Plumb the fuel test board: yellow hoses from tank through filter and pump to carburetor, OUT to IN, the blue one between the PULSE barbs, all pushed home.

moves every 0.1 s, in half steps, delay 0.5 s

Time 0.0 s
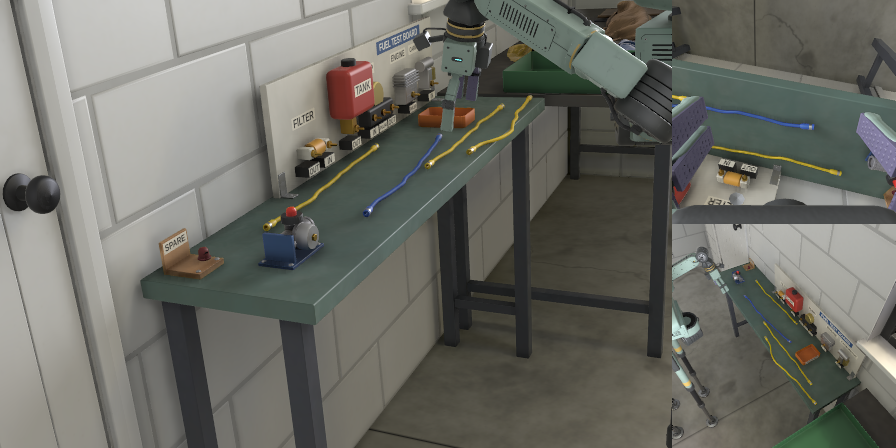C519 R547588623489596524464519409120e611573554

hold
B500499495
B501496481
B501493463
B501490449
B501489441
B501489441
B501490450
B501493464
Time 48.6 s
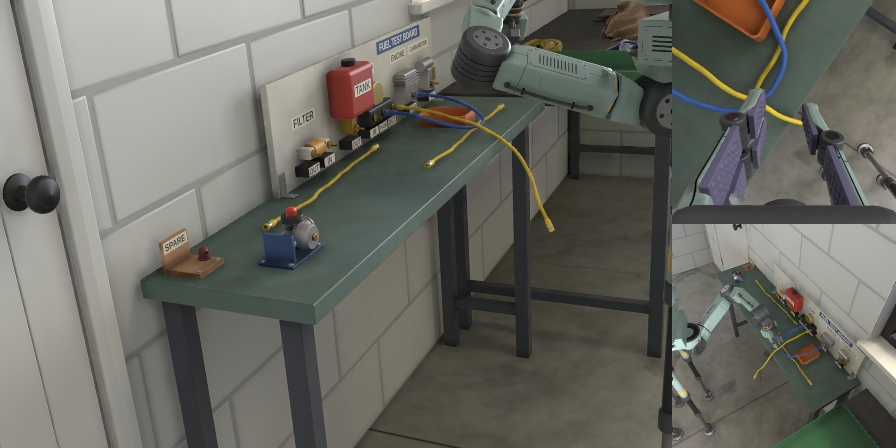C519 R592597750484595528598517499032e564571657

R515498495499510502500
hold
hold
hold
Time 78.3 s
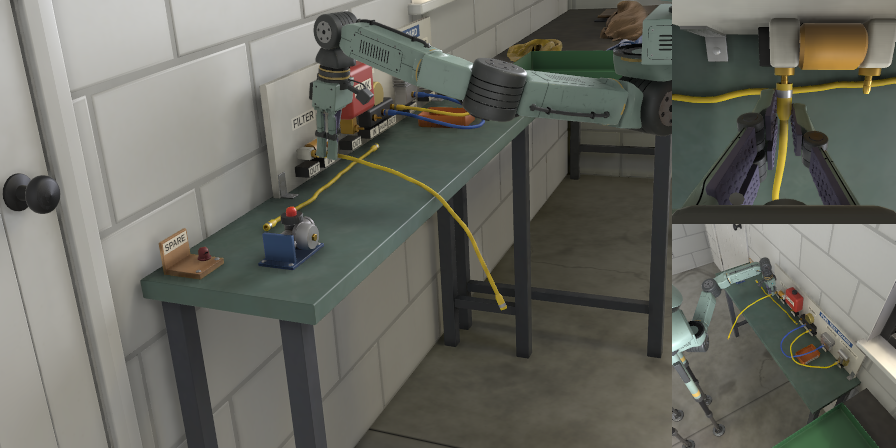C519 R488615681485599508546500589012e563578620

R472500516
R476500513
R479500511e501494503
R486500508
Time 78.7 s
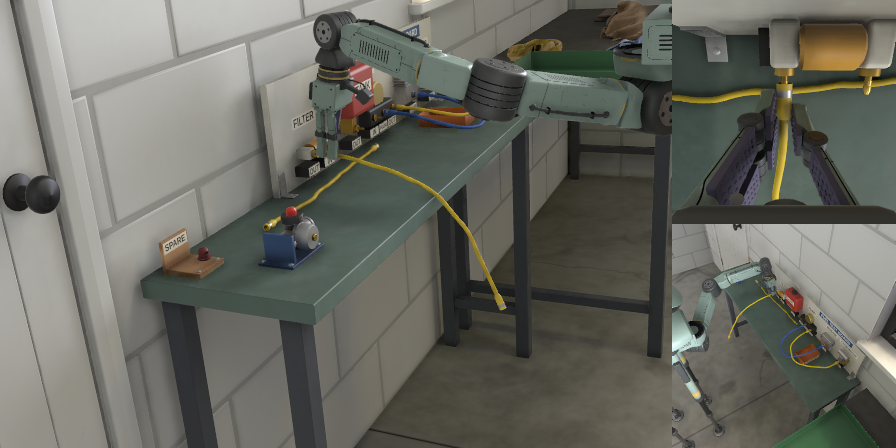C519 R487615681486599507546500589012e563578622

R492500505
R499500502
R504500498503500507500
hold
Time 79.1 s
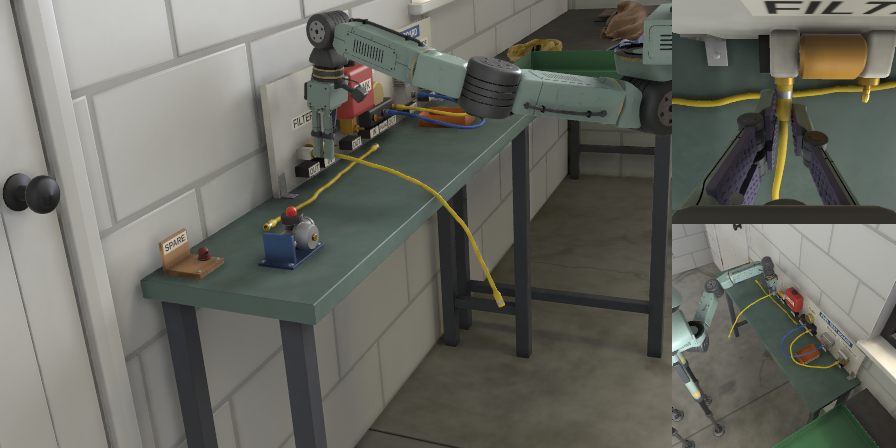C519 R486614682488599506546500589012e562578624

hold
R503498499500500500520
hold
hold
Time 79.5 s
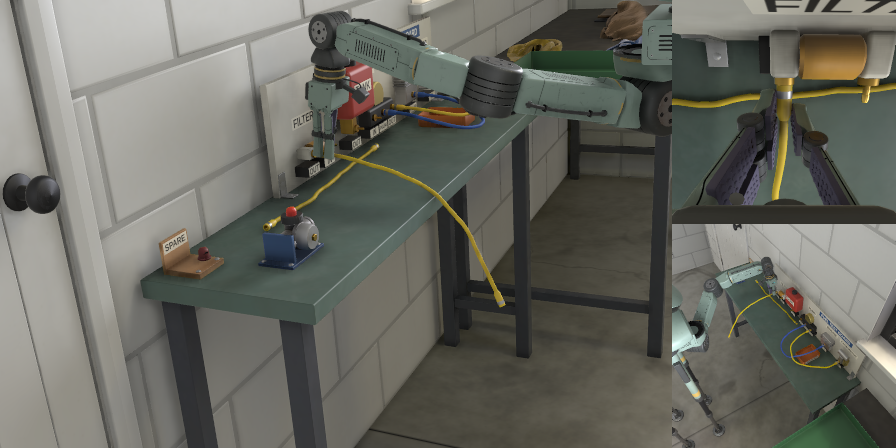C519 R486615682485599507546500589012e563578621

hold
hold
hold
R501498498
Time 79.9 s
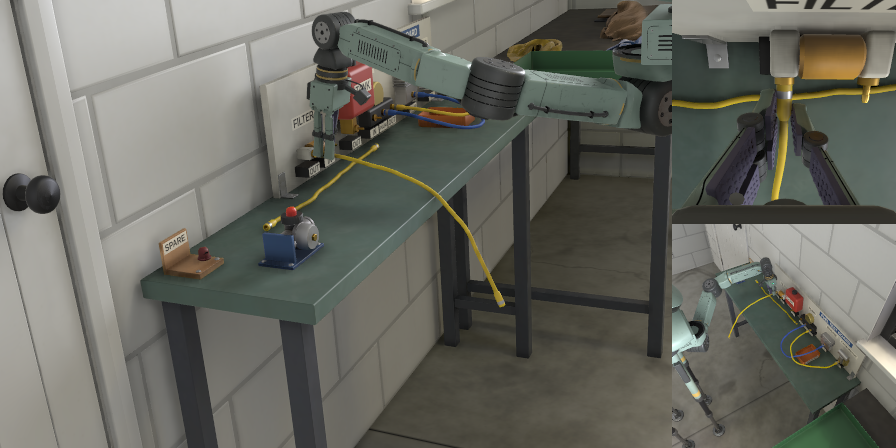C519 R486615682484598508545500589015e563578621

R507480497
R516458493500498500500
R533438484502488501500e520464482
R549432473502476501500
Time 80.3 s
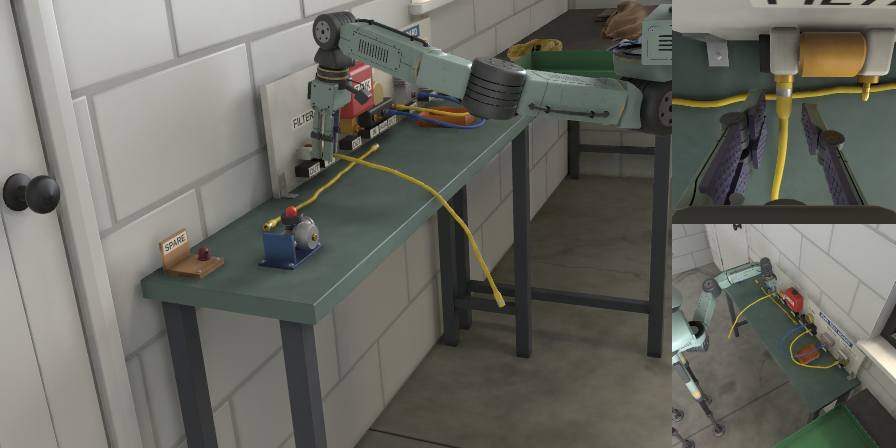C519 R487614681484598508546500589032e563578620

R562438467503462502500
R568454464505452503500
R571462463508446502500e554468441
R571462463510446503500e556468445
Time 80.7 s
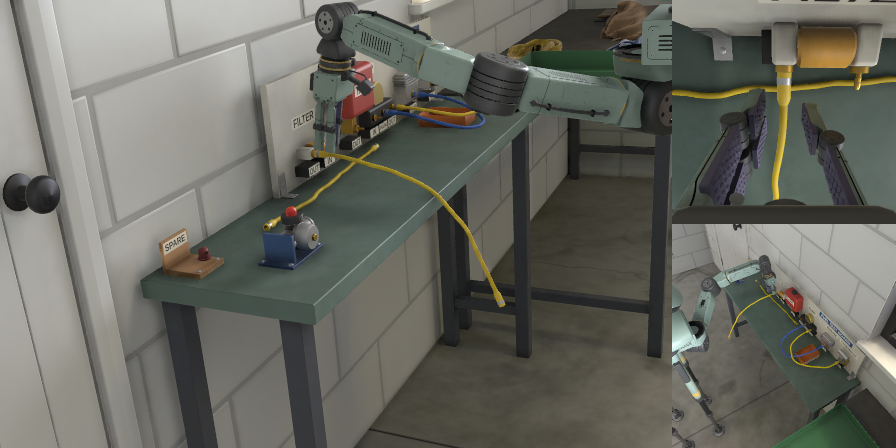C519 R490607680483598508542500591032e566574618

R572460461510446503500e558468449
R569462462510448503500e559470456
R568462464510450503500e550488460
R570462465510450503500e541502462
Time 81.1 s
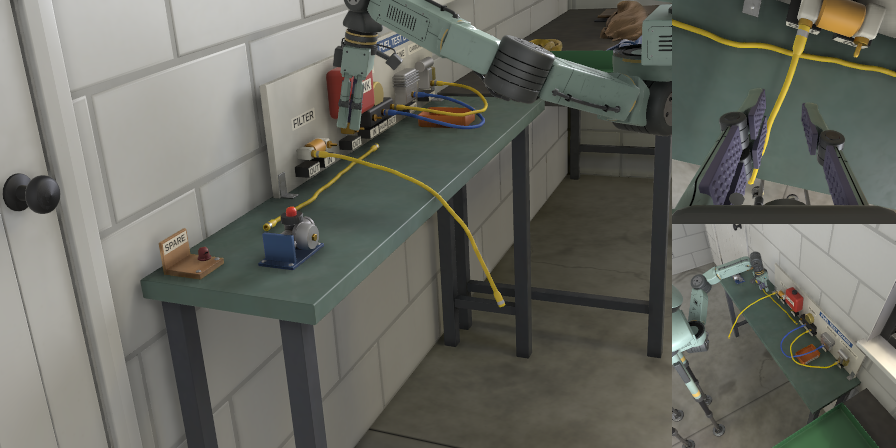C519 R504595672478597505511497599032e576566607

R569462462511448504500e539506462
R569462462513448505500e538508464
R572460461513448505500e547502465
R569462462513450505500e545500471
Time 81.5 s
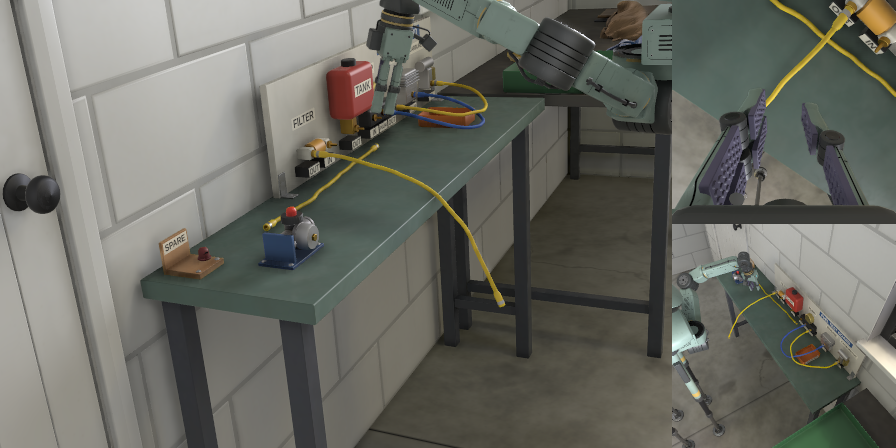C519 R519587664472596503473490596032e588561597

R564464466513452505500e544498473
R558468469513456505500e537502478
R546474474511466504500e528502484
R531484483508478502500
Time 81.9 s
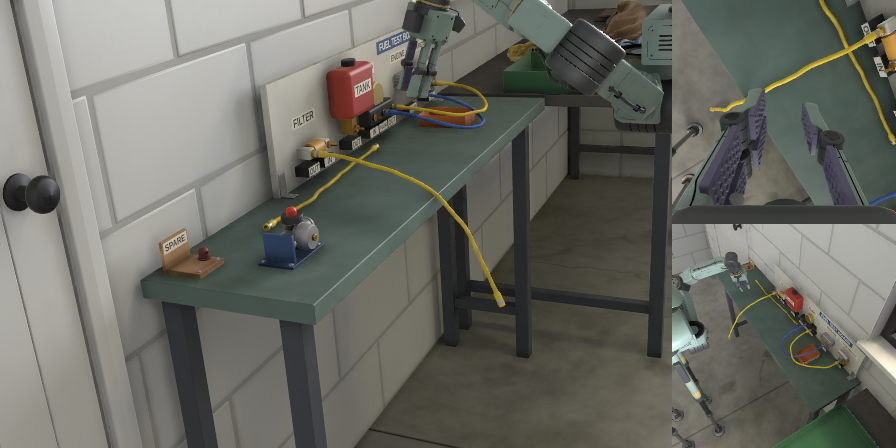C519 R535578656467594500440479577032e598562589

R517492491503488499500
hold
hold
R497500501500500500500
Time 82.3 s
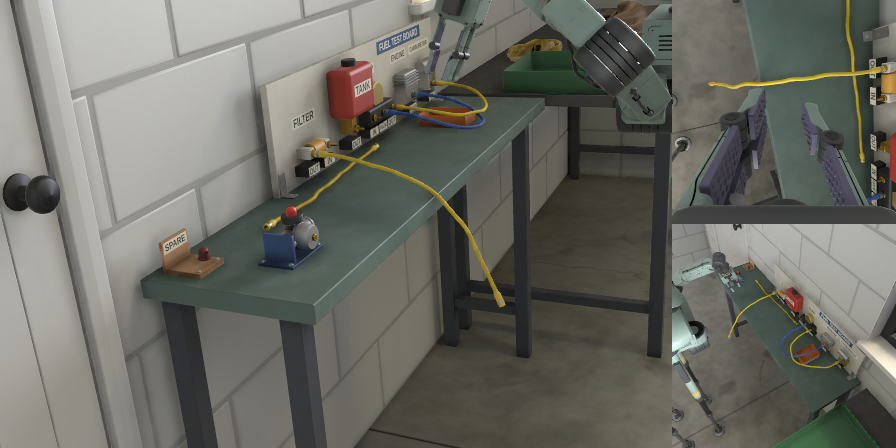C519 R547571650463593498421470553032e606562584

hold
R500500500e478518501
Re461534503
Re464528506
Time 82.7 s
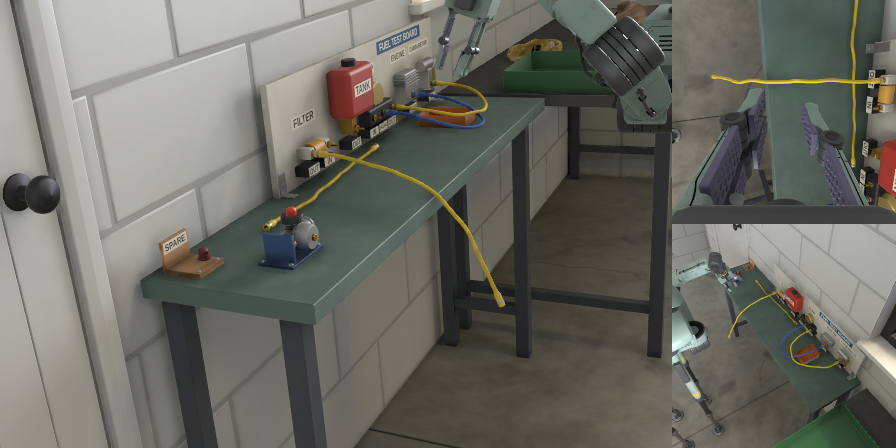C519 R549570649463593497418469549032e607562583

hold
hold
hold
B502503505
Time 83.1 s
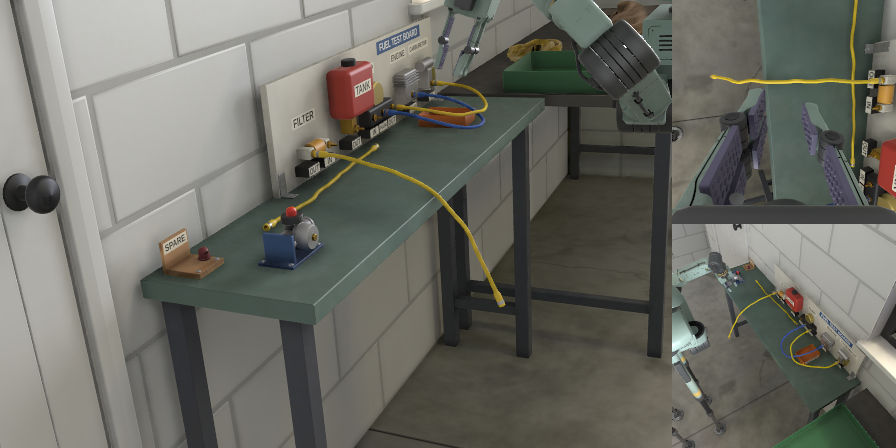C519 R549570649463593497418469549032e603565584

B506508515
B510514527
B515520539
B519526550
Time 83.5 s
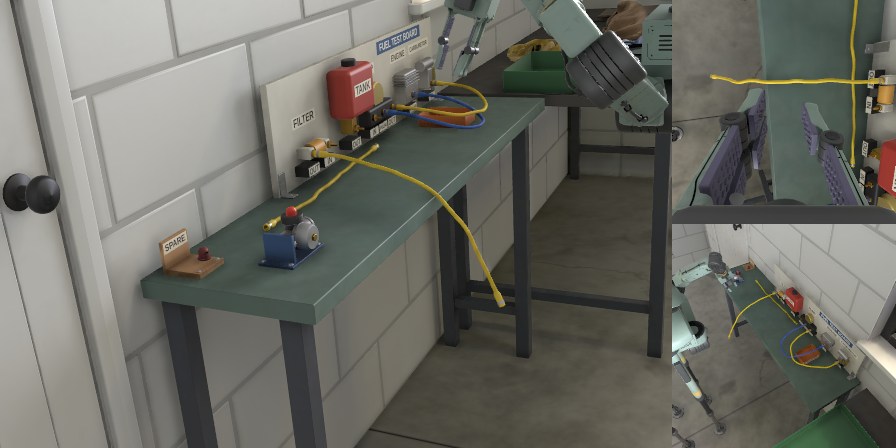C519 R549570649463593497418469549032e601567584

B521531558
B524536566
B526538571
B526539573
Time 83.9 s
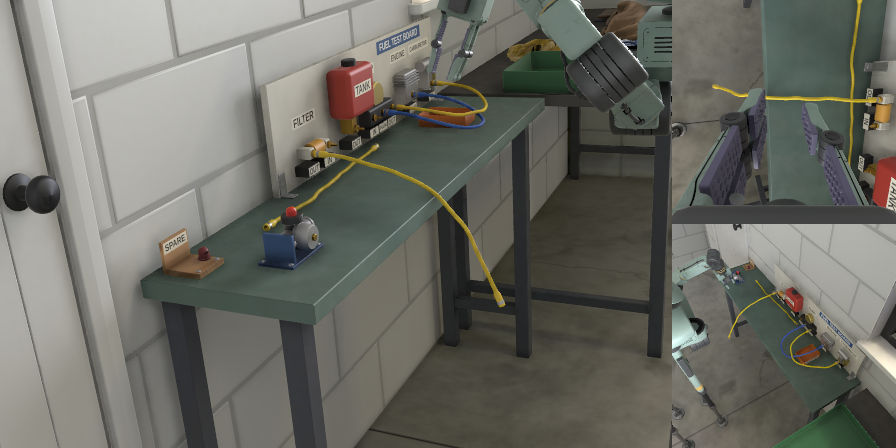C519 R542570635463593494415469542032e599566574

B526540575
B526540574
B526539573
B524535567
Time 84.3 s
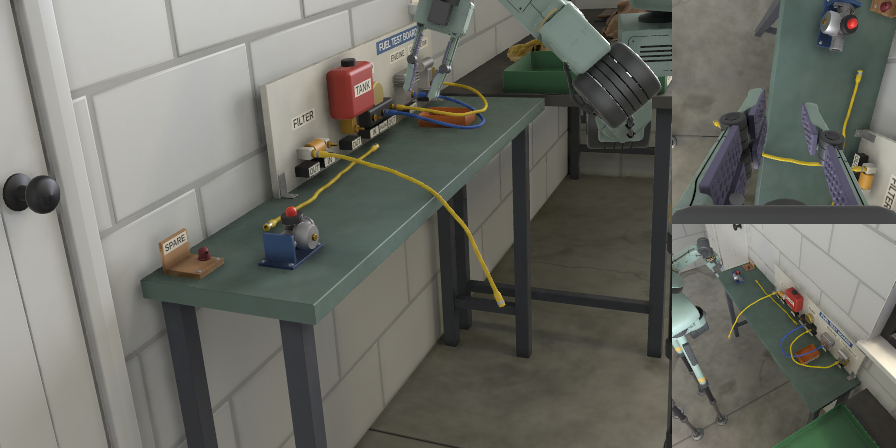C519 R528570597465593487408469525032e596566548

B522532561
B520529555
B516524545
B512517533
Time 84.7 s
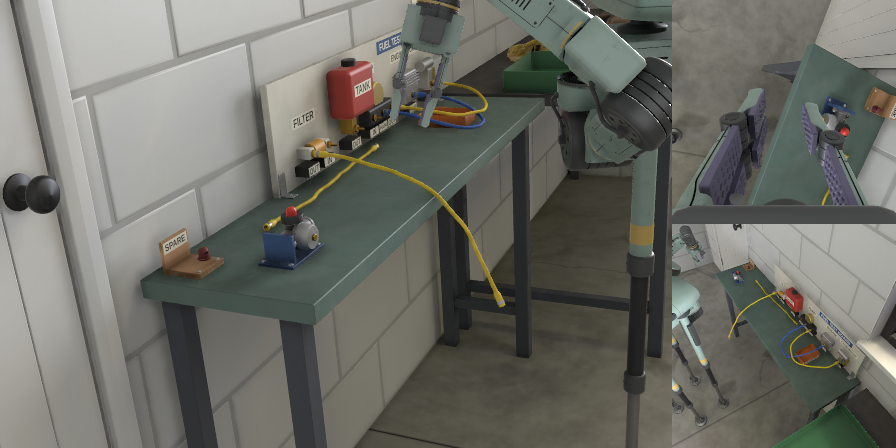C519 R522571550469593480405469504032e599567518

B508511521
B504505510
hold
hold
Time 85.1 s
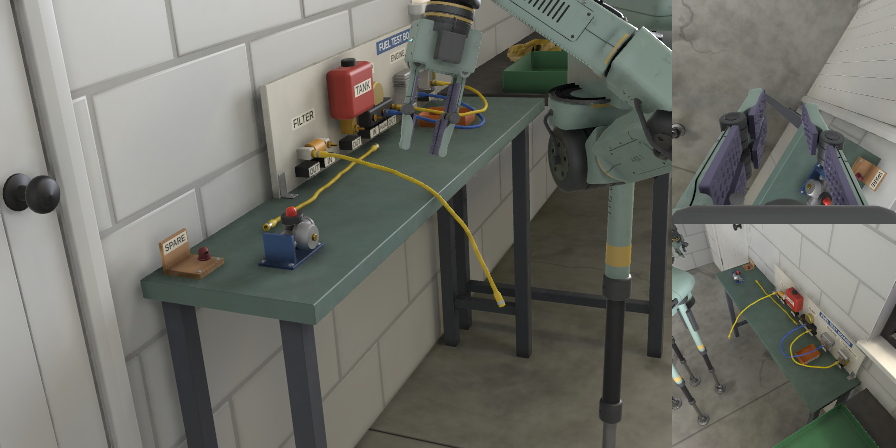C519 R525571515473593475406469489032e606567496

hold
hold
hold
hold
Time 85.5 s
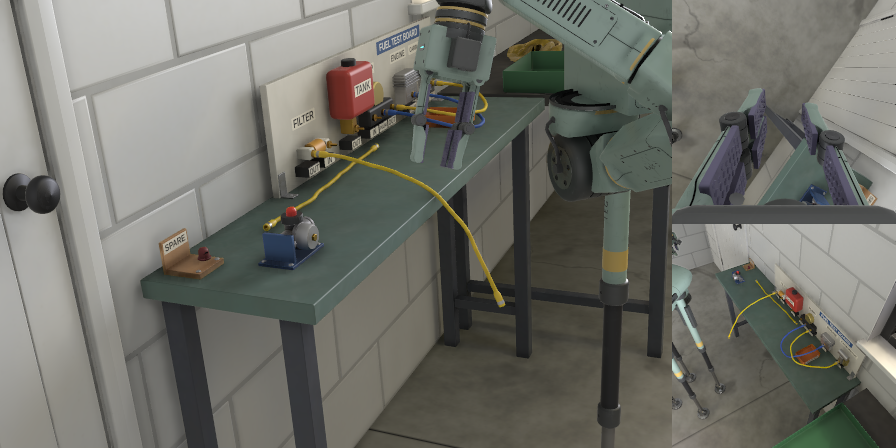C519 R527570507474593474406469485032e608567491

R501504514497510498508e510490506
R500510531493522496500e522478513
R499516548489534496500e527468521
R497522563485542494500e512476514
R498526571482548491500e489492503
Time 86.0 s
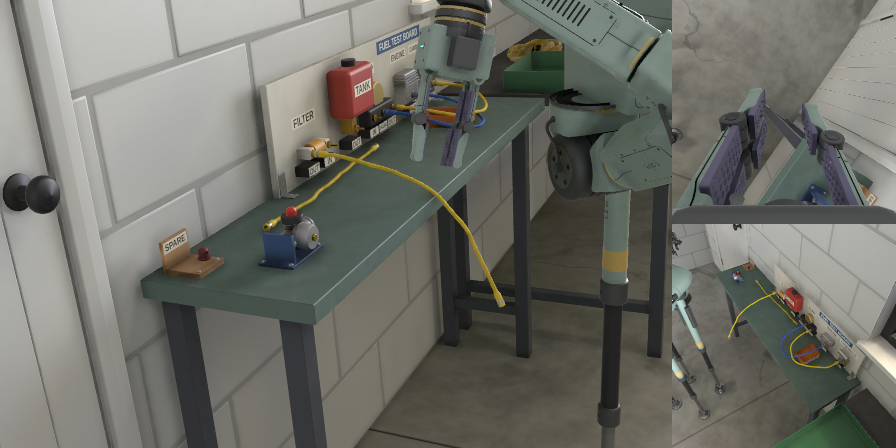C519 R526570508474593474406469485032e608566492

R497528575481552489500e471500494
R498528578481552489500e463500492
R498526578481552489500e457496493
R499526576480552490500
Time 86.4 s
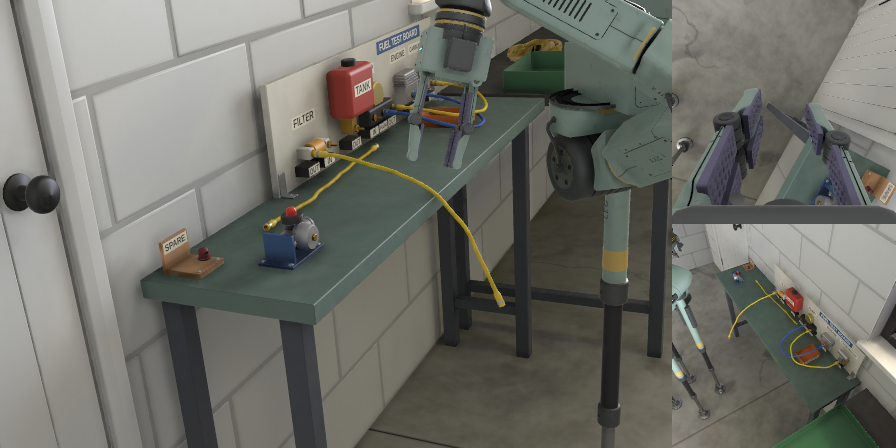C519 R526573515472592473404472505040e612561495

R499526576478552489500e438498495
R499526576478550489500e428494499
R497526575479548488500
R497528575479548488500
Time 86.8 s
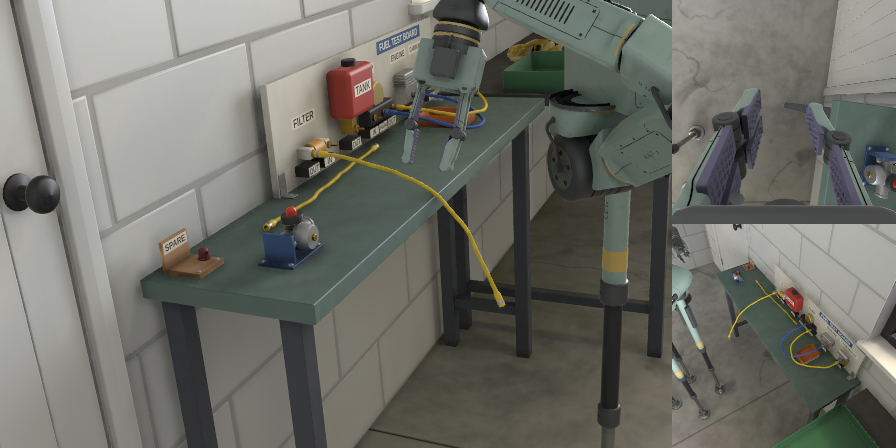C519 R526579532468590471411482543040e605560494

R499528576477550488500
R498526573477548488500
R497526575477548488500
R497526575477548488500
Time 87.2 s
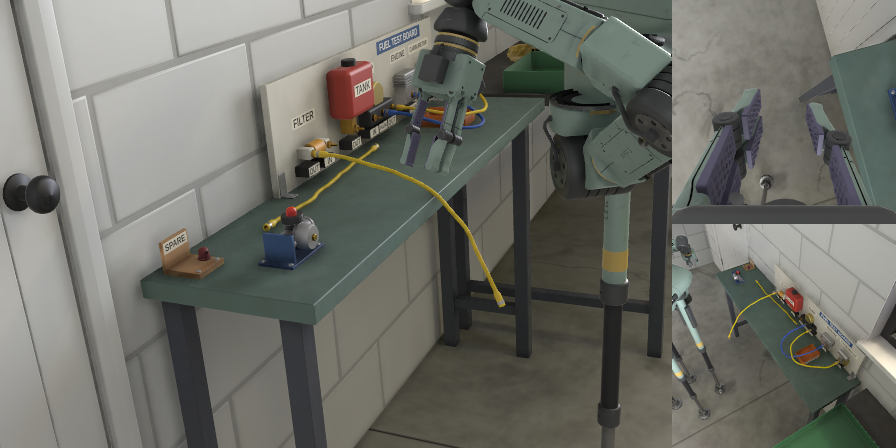C519 R525584548463588469433498575040e591558494

R500526574475548487500
R501526573475548487500e418472556
R504530572473548486500e394492560
R507532567473546486500e389506565
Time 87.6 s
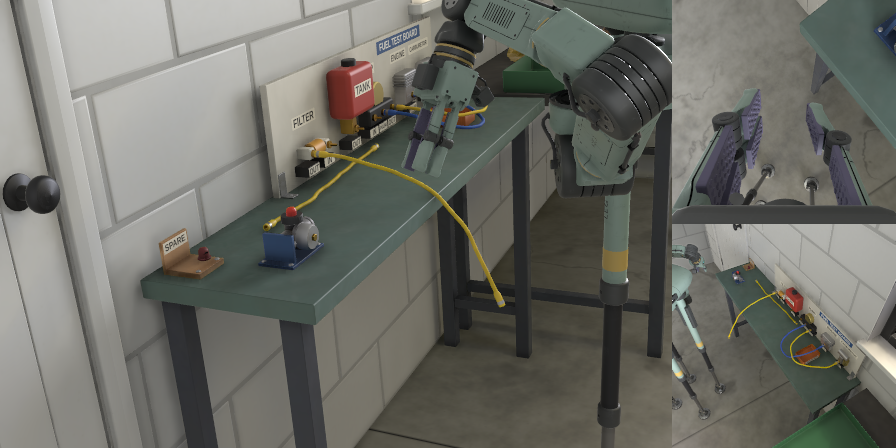C519 R525590564459585467465518592040e576551501

R511536567473546486500e393508574
R516538563473546486500e406506579
R519540558471546485500e417508585
R523542555471546485500e425508590
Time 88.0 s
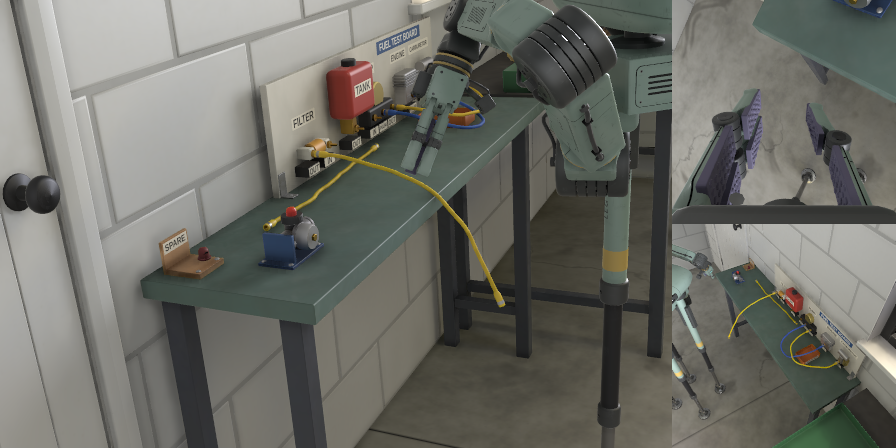C519 R525596580455583466501539592040e557545513

R527544553471544485500e435508594
R530546551471544485500e443510599
R535548547470544487500e452510604
R539552544469544486500e460510611
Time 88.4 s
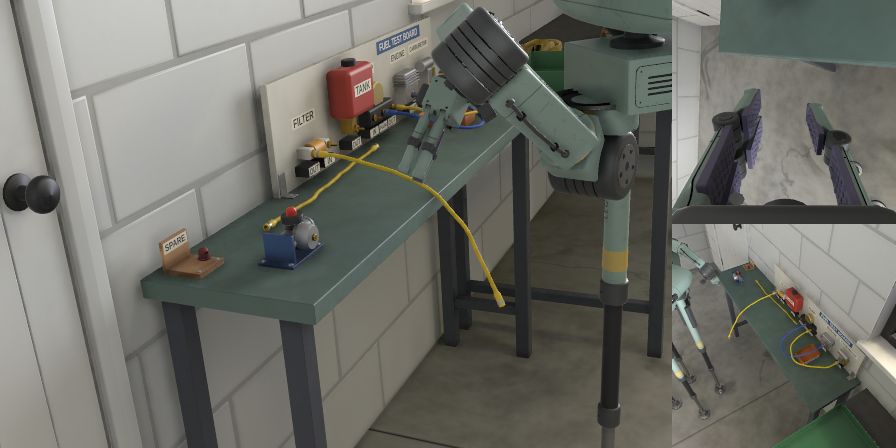C519 R527604594452580465536555576040e537546530

R541554541470542484500e457530616
R545556538468542483500e453550621
R547558538468544483500e469548626
R550558537468542483500
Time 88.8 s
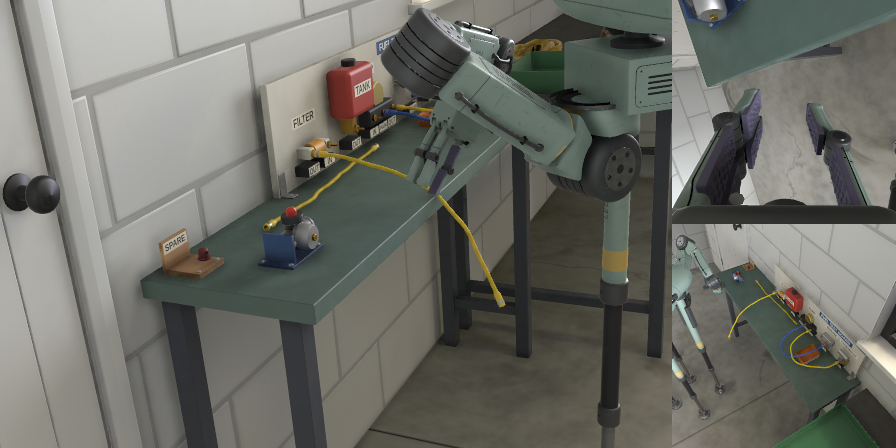C519 R533614605448577463562563546040e524547552

R548558536467540485500
R548558536465540484500e515528620
R548556536466540482500e521534613
R550558537466540482500e522552608
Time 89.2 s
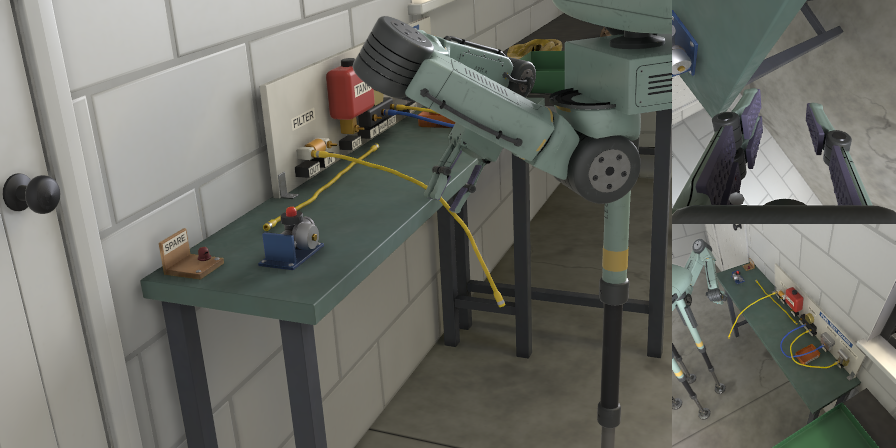C519 R542626614445574462578562507040e516555579

R548558536466540482500e533542601
R547558535465538481500e546530595
R547556535464538483500e553522590
R548558536464538483500e557532588
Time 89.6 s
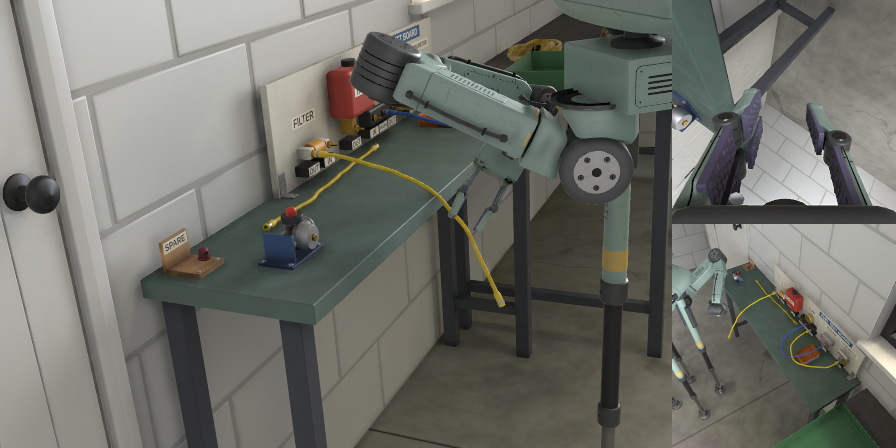C519 R553638622441570460581549468040e518562606

R550558537465538481500e561532581
R548558536465536481500e562532572
R547558535464536483500e568530566
R545554534464534483500e566530558
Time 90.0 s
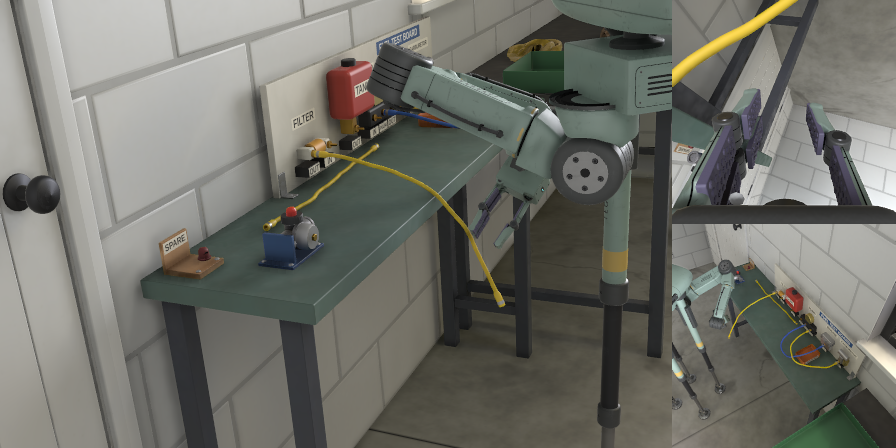C519 R563651629438567459571526435040e527570627

R541548529468530483500e551538544
R532538524475524487500e533538531
R522526518483516490500e532518521
R511512509491508495500e517502510
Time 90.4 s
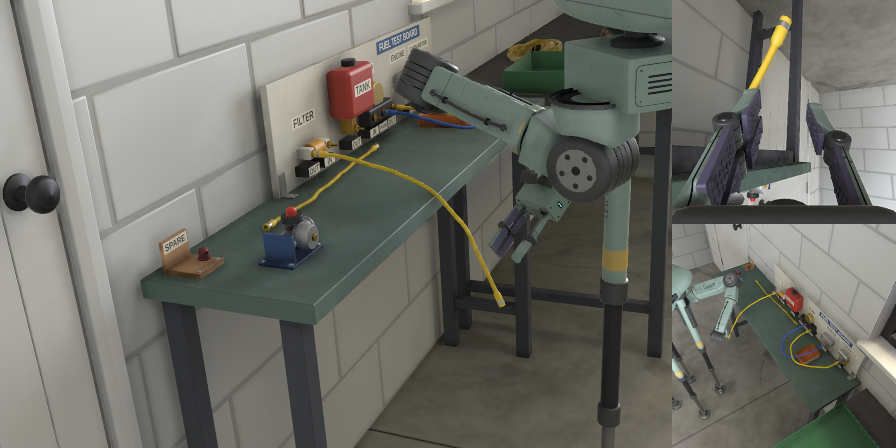C519 R574664637435564458551496414040e542578644

R503504502e505498503
hold
hold
R481508489502498497500
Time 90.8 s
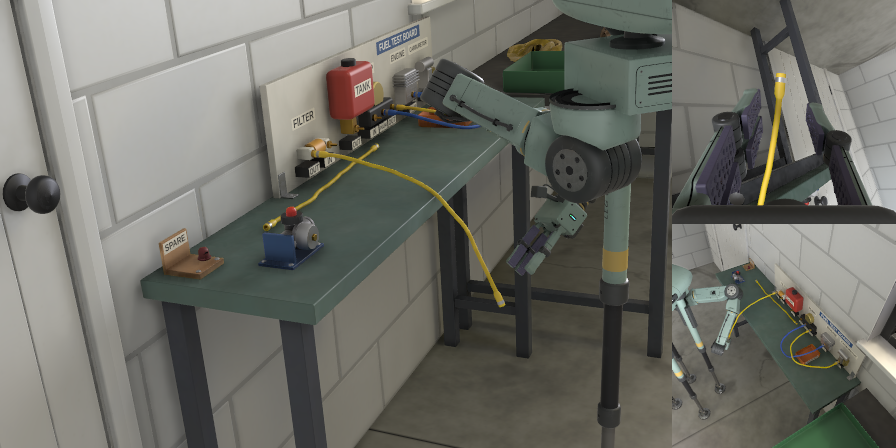C519 R581672643433561458533474409040e550584651

R461518479504498493492
R443526471505498491500e443492464
R436530467505496491500e441490458
R443524471
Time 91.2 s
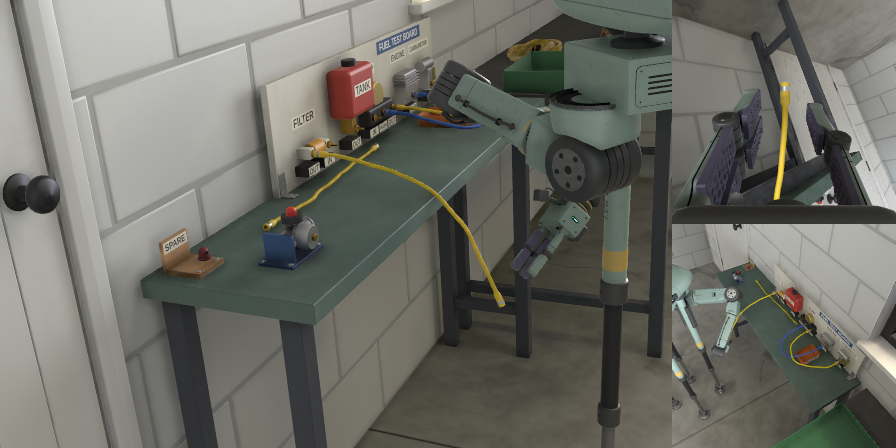C519 R582674644433561458529469409040e552584653

R457518479
R477510491501500498500
hold
R500498500
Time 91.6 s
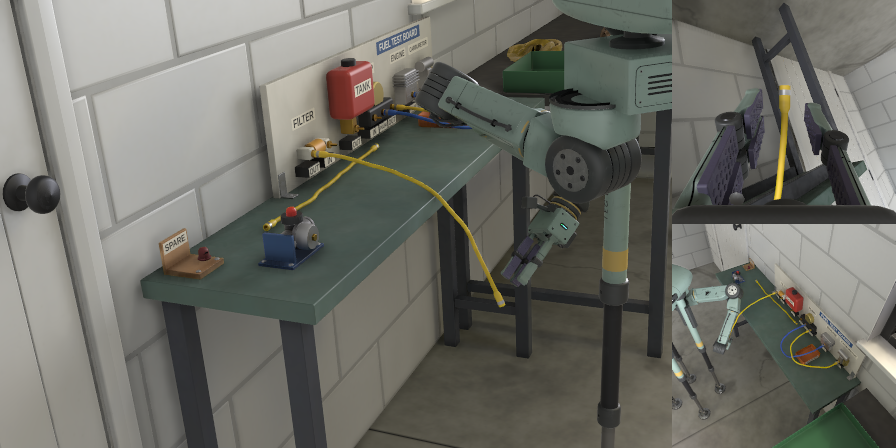C519 R573678639436565458529470409032e541583646

hold
R498500499
R494502499497502501500
R490504497
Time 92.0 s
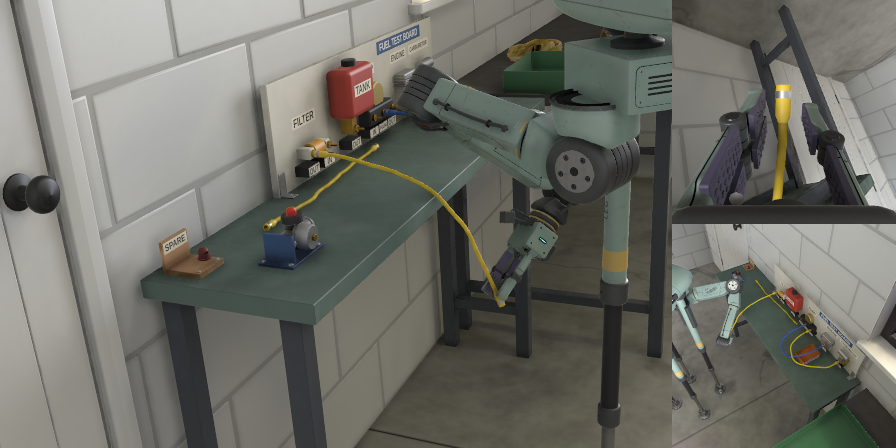C519 R566682635438567458530471409032e536583642

hold
R497502498
hold
R500500500500500500468
